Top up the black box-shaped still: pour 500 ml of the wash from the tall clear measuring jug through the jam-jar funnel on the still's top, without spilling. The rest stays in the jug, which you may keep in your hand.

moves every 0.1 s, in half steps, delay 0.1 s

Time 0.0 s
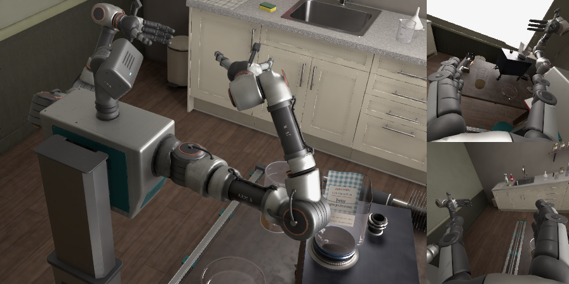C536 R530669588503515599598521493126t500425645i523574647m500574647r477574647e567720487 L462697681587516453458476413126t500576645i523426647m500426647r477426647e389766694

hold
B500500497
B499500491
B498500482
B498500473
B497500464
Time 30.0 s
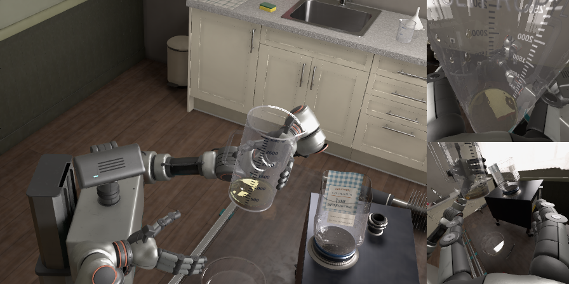C536 R495729474588515545541521411126t500425645i523574647m500574647r477574647e424780393 L540710522443512419418490556121t500569645i523430645m500431646r477431646e528767598

L497498501498500486500
L497498501498500490500
L500498500498500495500
L500498500
hold
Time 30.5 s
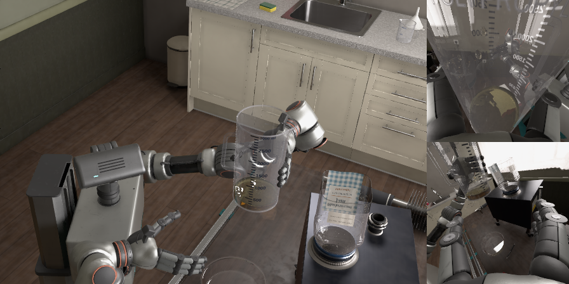C536 R495729474588515545541521411126t500425645i523574647m500574647r477574647e424780393 L540710522444516419418500557121t500569645i523430645m500431646r477431646e528765598

hold
hold
hold
hold
L500498500501500498500
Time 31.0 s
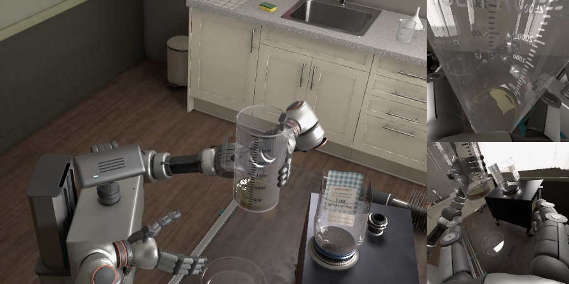C536 R495729474588515545541521411126t500425645i523574647m500574647r477574647e424780393 L540710522444516419418500557121t500569645i523430645m500431646r477431646e528765598

hold
hold
hold
hold
hold
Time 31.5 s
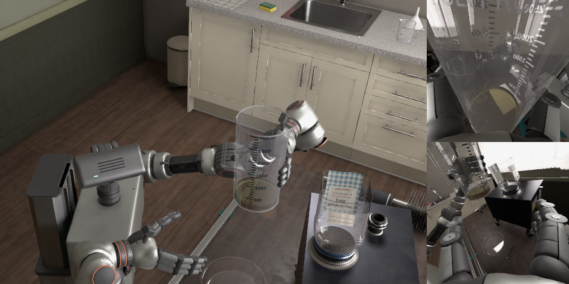C536 R495729474588515545541521411126t500425645i523574647m500574647r477574647e424780393 L540710522444517419418500557121t500569645i523430645m500431646r477431646e528764598

hold
hold
hold
hold
hold
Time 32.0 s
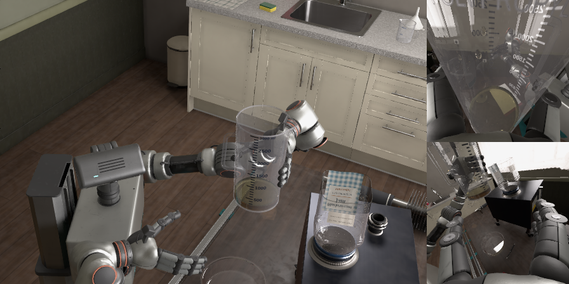C536 R495729474588515545541521411126t500425645i523574647m500574647r477574647e424780393 L540710522444517419418500557121t500569645i523430645m500431646r477431646e528764598

hold
hold
hold
hold
hold
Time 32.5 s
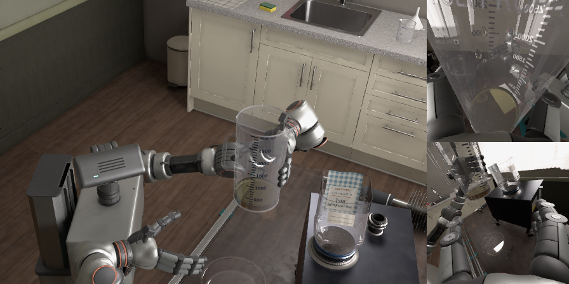C536 R495729474588515545541521411126t500425645i523574647m500574647r477574647e424780393 L540710522444517419418500557121t500569645i523430645m500431646r477431646e528764598

hold
hold
hold
hold
hold
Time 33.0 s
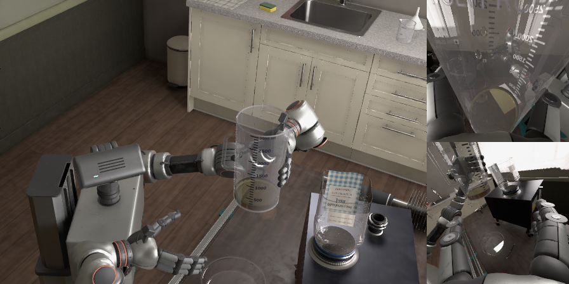C536 R495729474588515545541521411126t500425645i523574647m500574647r477574647e424780393 L540710522444517419418500557121t500569645i523430645m500431646r477431646e528764598

hold
hold
hold
hold
hold
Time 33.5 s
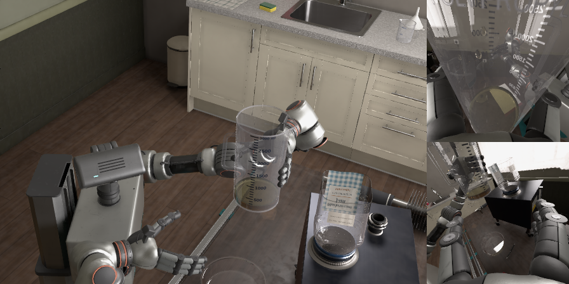C536 R495729474588515545541521411126t500425645i523574647m500574647r477574647e424780393 L540710522444517419418500557121t500569645i523430645m500431646r477431646e528764598

hold
hold
hold
hold
hold
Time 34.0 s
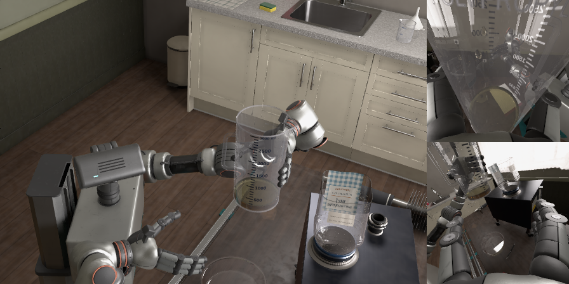C536 R495729474588515545541521411126t500425645i523574647m500574647r477574647e424780393 L540710522444517419418500557121t500569645i523430645m500431646r477431646e528764598

done
